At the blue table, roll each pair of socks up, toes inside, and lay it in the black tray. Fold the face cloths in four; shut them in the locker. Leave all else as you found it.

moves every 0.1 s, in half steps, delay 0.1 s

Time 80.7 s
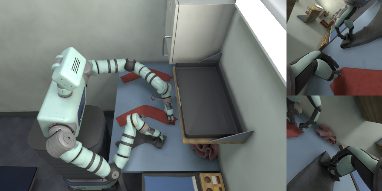C550 R515760381529595488587468462010t513529603i518551604m504553604e452751331 L533757414505599487466514593009t513471604i518450605m503450605e471710491

Re554420460
Re554408464
Re554396472
R498496500502500502500e550388482
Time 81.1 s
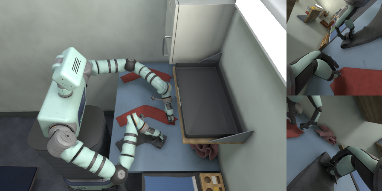C550 R516760381530595487587467463013t513526604i518552605m504553604e462736324 L533757414505599487466514593009t513471604i518450605m503450605e471710491

Rt500499500m500499501e546384494
Re540382508
R496496498e532394518
Re516434514
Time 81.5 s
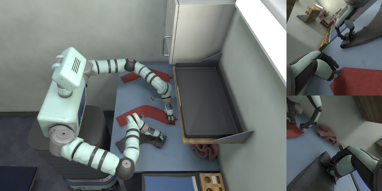C550 R516760381530595488587468462013t513526604i518552605m504552605e472711322 L533757414505599487466514593009t513471604i518450605m503450605e471710491

hold
hold
hold
hold
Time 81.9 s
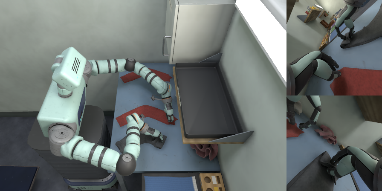C550 R515760380529595488587468462013t513525604i518552605m504552605e474703324 L533757414505599487466514593009t513471604i518450605m503450605e471710491

R496496500502500504500
R494496502504500508500
R494496502504500508500
R494496502504500508500
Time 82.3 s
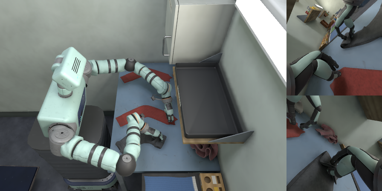C550 R515760381525596490588473462013t513525604i518552605m504552605e474702323 L533757414505599487466514593009t513471604i518450605m503450605e471710491

R494496502504500510500
R492496502504500510500
R492496502504500510500
R492496502502500510500
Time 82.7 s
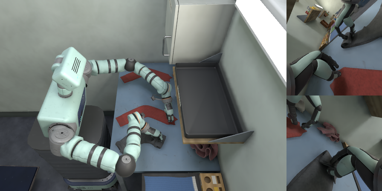C550 R514760381518598492590480461013t513525604i518552605m504552605e474702322 L533757414505599487466514593009t513471604i518450605m503450605e471710491

R494496502504500508500
R494496502504500508500
R494496500504500510500
R494496500504500510500
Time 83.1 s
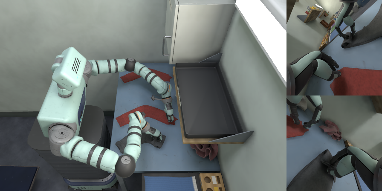C550 R513759382511599495591488461013t513525604i518552605m504552605e474701322 L533757414505599487466514593009t513471604i518450605m503450605e471710491

R504488498506500516500
R512478494510500522500
R516474492510500522500
R518474490510500522500
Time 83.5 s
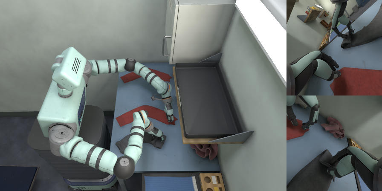C550 R514757381498600501592502460013t513525604i518552605m504552605e473699320 L533757414505599487466514593009t513471604i518450605m503450605e471710491

R516474492510500524500t500498501i500504501m500504500
R516476492512500524500t500492501i500509501m500509500
R520486490512500522500t500487500i500514500m500514500
R522498488510500524500t500488500i500513500m500512500
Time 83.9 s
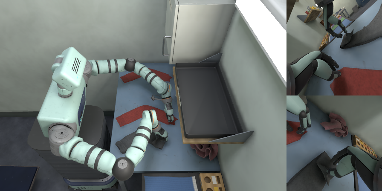C550 R518752380480598509589522461023t513521605i518557606m504557605e472697318 L533757414505599487466514593009t513471604i518450605m503450605e471710491

R522502488510500524500
R522502488512500524500
R522502488512500524500i500501500
R520502490510500522500
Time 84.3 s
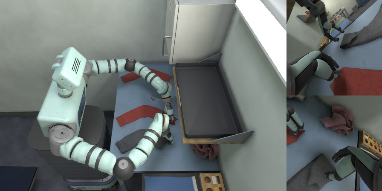C550 R522753377461591517583542464043t513512605i518568606m504567605e473698319 L533757414505599487466514593009t513471604i518450605m503450605e471710491

R510500492506500512500
R502498498
hold
hold
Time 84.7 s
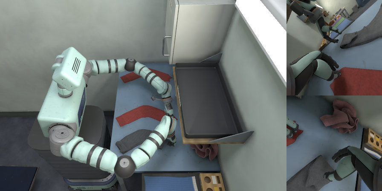C550 R525753376454586520579550466043t513511605i518568606m504567605e473700321 L533757414505599487466514593009t513471604i518450605m503450605e471710491

R496504500
R496512500498502500500
R494516500
R494514500500502500500
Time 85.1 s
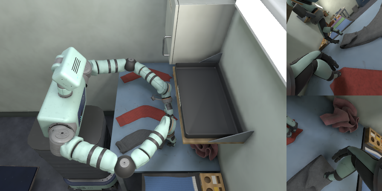C550 R524756376454587520579550465043t513511605i518568606m504567605e474701321 L533757414505599487466514593009t513471604i518450605m503450605e471710491

R494510502500502498500
R492506502498500494500
R490504502498500494500
R492504502498500494500
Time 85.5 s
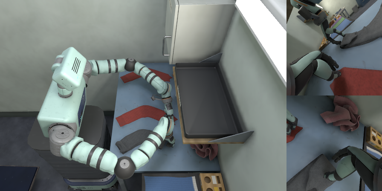C550 R523758377456588519580548464043t513511605i518568606m504567605e473702321 L533757414505599487466514593009t513471604i518450605m503450605e471710491

R492504504498500494500
R492504504498500496500
R494502502498500498500
hold
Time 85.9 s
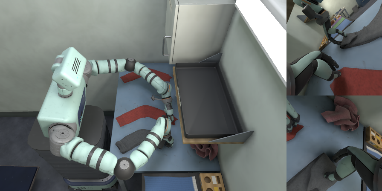C550 R522760377459590518582544463043t513511605i518568606m504567605e473703320 L533757414505599487466514593009t513471604i518450605m503450605e471710491

hold
R498496500500500498500t500503500i500497500m500497500
R496498500498500496500t500506500i500495500m500495500
R494500502498500496500i500495500m500495500
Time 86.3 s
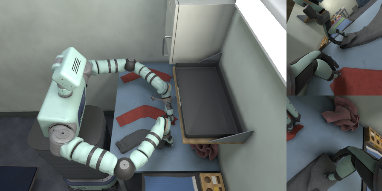C550 R522760377461590518582543463041t513512605i518566606m504566605e473703320 L533757414505599487466514593009t513471604i518450605m503450605e471710491

R496500502498500496500t500505500i500494500m500495500
R496500500498500494500t500505500i500494500m500495500
R496500500t500505500i500494500m500495500
R496500500498500496500t500505500i500494500m500495500
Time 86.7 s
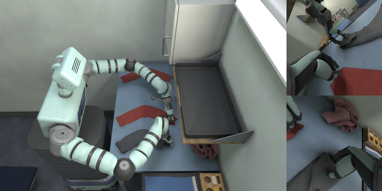C550 R522761378464592516584540462028t513518605i518559606m504560605e472703319 L533757414505599487466514593009t513471604i518450605m503450605e471710491

R494500502498500496500t500506500i500494500m500495500
R494500502498500496500t500506500i500494500m500495500
Rt500506500i500494500m500494500
R496498500t500507500i500494500m500494500
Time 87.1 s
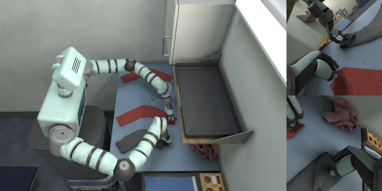C550 R521762378466593515585537462016t513524605i518553606m504554606e472703319 L533757414505599487466514593009t513471604i518450605m503450605e471710491

R496498502500500498500t500507500i500494500m500494500
R496498502498500496500t500507499i500493499m500494499
Rt500508499i500492499m500494499
R496498500t500509499i500492499m500494500
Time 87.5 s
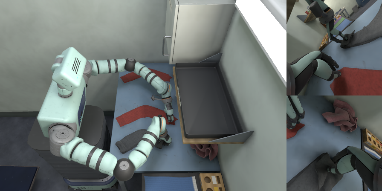C550 R521762378468594514585535462006t512529606i518547606m504547606e472703319 L533757414505599487466514593009t513471604i518450605m503450605e471710491

R494500500500500498500t500504499i500492498
Ri500496498m500494499
R498498500m500492498
Rt502523493i498489496m500494497
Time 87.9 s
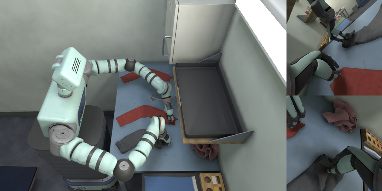C550 R521762378469594514586534462004t512526606i518543606m504544607e472703318 L533757414505599487466514593009t513471604i518450605m503450605e471710491

Rt504537484i497480490m500490493
Rt507546475i497474485m501487491
Rm502487491
Ri497474485
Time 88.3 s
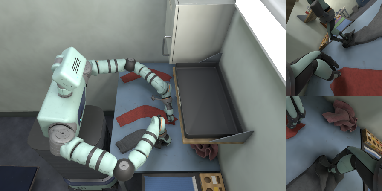C550 R521762378469594514586534462001t511529606i518542605m501544606e472703319 L533757414505599487466514593009t513471604i518450605m503450605e471710491

hold
hold
hold
hold
R494492502496500490500
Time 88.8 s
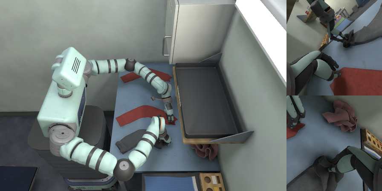C550 R521762378468594514586534462001t511530606i518542606m503545606e472703319 L533757414505599487466514593009t513471604i518450605m503450605e471710491

R490484504492500482500
R490482504490498480500
R490482504490498480500t507542476
R490482504490500478500
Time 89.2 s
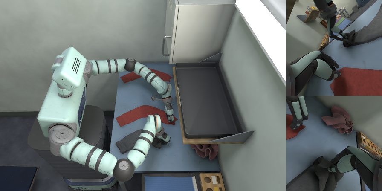C550 R520760379479597509589523461001t511530606i518542606m503545606e472701318 L533757414505599487466514593009t513471604i518450605m503450605e471710491

R490482504492500478500
R490482504492498480500
R490484504490498480500m502484491
R490486504490498478500
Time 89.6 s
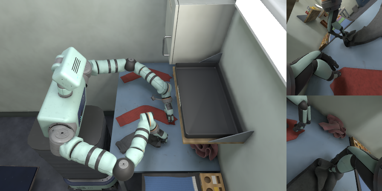C550 R519757379495600503592506460001t510531606i518542605m503546607e472699318 L533757414505599487466514593009t513471604i518450605m503450605e471710491

R490486504492496478500
R490488504492496478500
R488490502490498478500
R488488502490498478500
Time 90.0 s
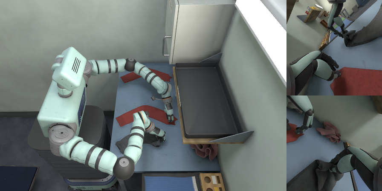C550 R518754380512599496592487463000t508531605i518541605m502546607e473698319 L533757414505599487466514593009t513471604i518450605m503450605e471710491

R490490504490498476500
R490490504492496476500
R490490502492496478500
R490490502490498478500
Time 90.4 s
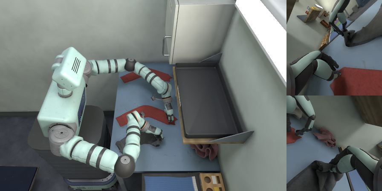C550 R516752380530595490589469466000t507532605i518540605m502546607e473699321 L533757414505599487466514593009t513471604i518450605m503450605e471710491

R490490504490498476500
R490490504492496476500
R490490504492496478500
R490490502490498478500e496540504
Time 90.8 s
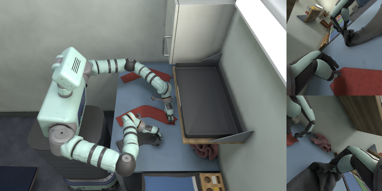C550 R515751381546587485582452471000t507532605i518540605m502547607e474702323 L533757414505599487466514593009t513471604i518450605m503450605e471710491

R490490502490498478500e492552500
R492494502496498486500e496532500
hold
hold
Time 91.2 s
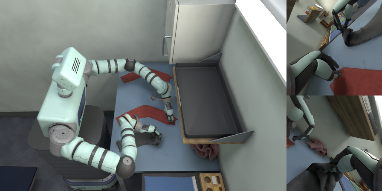C550 R514749381558579481575439475000t507532605i518540605m502547607e473710323 L533757414505599487466514593009t513471604i518450605m503450605e471710491

hold
hold
R494506500498498496500
R490516502496494492500e494520500
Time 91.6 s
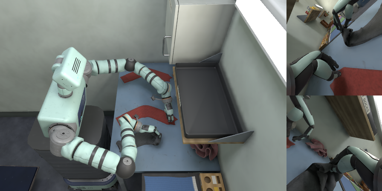C550 R514749381559579481575438475000t507532605i518540605m502547607e473710323 L533757414505599487466514593009t513471604i518450605m503450605e471710491

R490518502496492490500e492524498
R488516502498492492500e494520498
R484512504500494496500e494520498
R482504506500496498500e494520500
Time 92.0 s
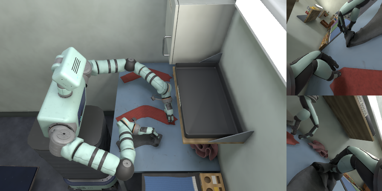C550 R512753382564575483572434481000t507532605i518540605m502547607e471715323 L533758414505599487466514593009t513471604i518450605m503450605e471710491

R480500508500496498500e494518500
R478500508500496498500e494518498
R478502506500496500500e492518498
R478502506500496500500e492518498
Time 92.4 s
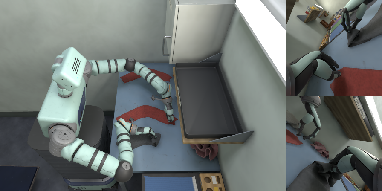C550 R508754384565574485572433483000t507532605i518540605m502547607e470720322 L533757414505599487466514593009t513471604i518450605m503450605e471710491

R480502506500496500500e492518498
R482502506500496500500e492518498
R482502506500496500500e494516500
R482502506e494516500
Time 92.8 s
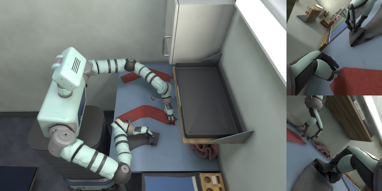C550 R505755385565575487573433485000t507532605i518540605m502547607e467725321 L533757414505599487466514593009t513471604i518450605m503450605e471710491

R480502506500496498500e492518502
R482502506e492514500
R488502504
hold
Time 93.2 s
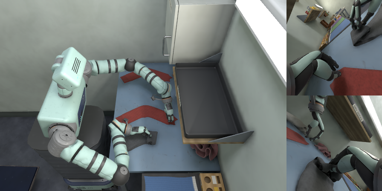C550 R501756386566574488573433487000t507532605i518540605m502547607e465730321 L533757414505599487466514593009t513471604i518450605m503450605e471710491

hold
hold
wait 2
R496498498500500504500 L492496502
R496500498500500508500t510532484i498483491m502489493e498500494 L486496504500502500500
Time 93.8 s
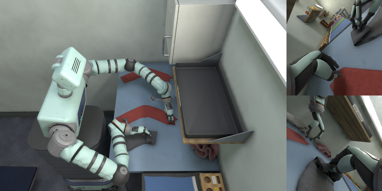C550 R501757386566574488573433487000t507532605i518540605m502547607e465730321 L533757414505599487466514593009t513471604i518450605m503450605e471710491

R496500500502500510500t507506497i500505500m501506498e496504494 L484496506
R496498500502500508500t506479500i500529502m501523499 L486496506500502500500
R498498500502500508500t506472500i500528501m501520499e496502496 L486496504
R498500500502500508500t505469499i499525498m502517499e496504494 L486496504500502500500
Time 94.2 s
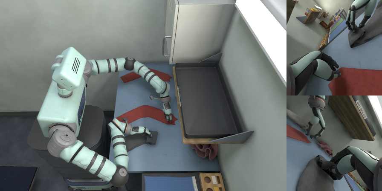C550 R501757386560579489578439486018t511526605i518554607m502559606e464732320 L530757415505599487468514594009t513471604i518450605m503450605e470710494

R496500500502500508500t501484499i500514498m501510499e498500496 L486498504
R496498498502500508500t500495499i500506499e502496496 L486498504500502500500
R496498498502500510500m500503500 L484496504500504500500
R496500500502500510500 L486496506
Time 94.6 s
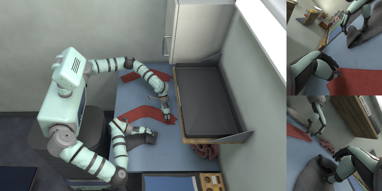C550 R500758386555583490582444485054t513506604i518573605m503573605e463732319 L528757416505599486469514594009t513471604i518450605m503450605e469710496

R494498500502500514500 L486496506500502500500
R492496500502500518500 L486496504500502500500
R492496502504500520500 L486496504500502500500
R492496502504500522500 L486496504500502500500
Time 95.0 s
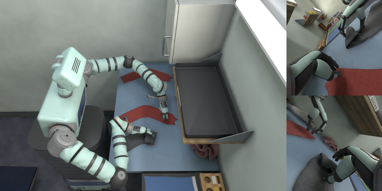C550 R499758386544589491588455484054t513506604i518573605m503573605e463733319 L525757417505599486471514595009t513471604i518450605m503450605e468710498

R492496500504500522500e506486496 L486496506500502500500
R492496500504500520500 L486498504500504500500
R492496502504500520500 L486498504
R492496502504500522500 L486496504
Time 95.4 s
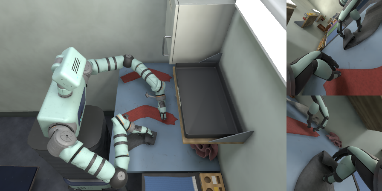C550 R497758386529596494594470483055t513505604i518573605m503573605e463731318 L522757418504599486473515595009t513471604i518450605m503450605e467710500

R492496500504500522500 L486496504500502500500
R494494500504500520500 L486496506
R502484498504500522500 L484496504500502500500
R512474496504500526500 L484496504500502500500
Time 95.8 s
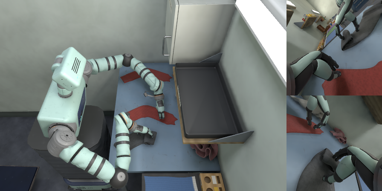C550 R496758387513599497598487483055t513505604i518573605m503573605e464730318 L520757420504599486474515595009t513471604i518450605m503450605e466710503

R516470496506500528500 L486496504500502500500
R516470498506500526500 L486496504500504502500
R516470496504500526500 L486498504
R516472496504500526500 L486498506500502500500
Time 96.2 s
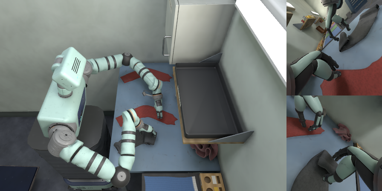C550 R499752386492600501598508482055t513505604i518573605m503573605e467723317 L517757421503599486476514596009t513471604i518450605m503450605e465709505

R520482494506500524500 L486496506
R522492490506500522500 L486496504500502500500
R524498488504500522500 L486496504
R526500488504502522500 L486496504500502500500
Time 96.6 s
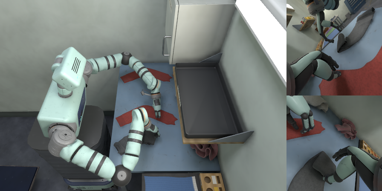C550 R503750385473596505595527483055t513505604i518573605m503573605e468719318 L514757422503599486477515596009t513471604i518450605m503450605e463709507

R524500490504500520500 L486496504500504500500
R522500490504500520500 L486496504
R524500488504500522500 L486498504
R522500490504500520500 L486498504500502500500
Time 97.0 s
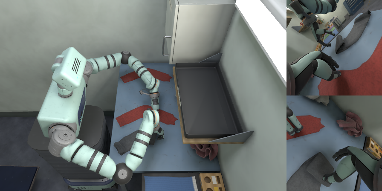C550 R509750382457590508589544484055t513505604i518573605m503573605e469718319 L512757423503599486479515597009t513471604i518450605m503450605e462709509

R512498494
R502498498500500502500 L496496502
L496496500
hold
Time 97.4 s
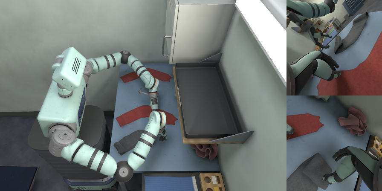C550 R511751381450586509585550485055t513505604i518573605m503573605e470717321 L510757423503599486480515597009t513471604i518450605m503450605e461709510

R498496498
hold
hold
R498496498 L500498498
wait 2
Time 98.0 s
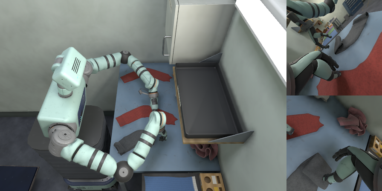C550 R511750381451587508585550485055t513505604i518573605m503573605e470717321 L510757423503599486480515597009t513471604i518450605m503450605e461709509

hold
R496504504502502504500
R494510508502502508500e502514516
R494512510502502508500
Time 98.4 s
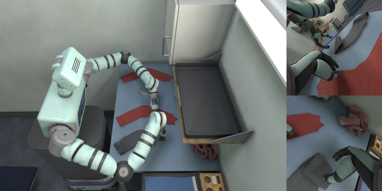C550 R511751382449585510584552484055t513505604i518573605m503573605e470717321 L511757423503599486480515597009t513471604i518450605m503450605e462709509

R494512510502502508500
R494512510502500508500
R494512508502500508500
R492510506500502502500
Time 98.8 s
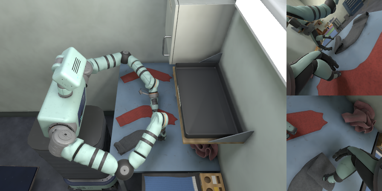C550 R510755384443582511580558484055t513505604i518573605m503573605e471719324 L511757423503599486480515597009t513471604i518450605m503450605e462709509

R490508502498500496500
R490506500498500494500
R490504500500500494500
R492504502500500494500
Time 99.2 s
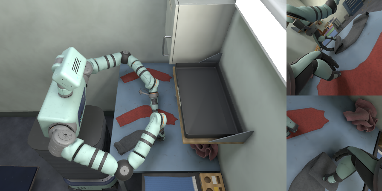C550 R509757385445583510581556484055t513505604i518573605m503573605e470721324 L511757423503599486480515597009t513471604i518450605m503450605e462709509

R492506502500500494500
R494502500
hold
hold
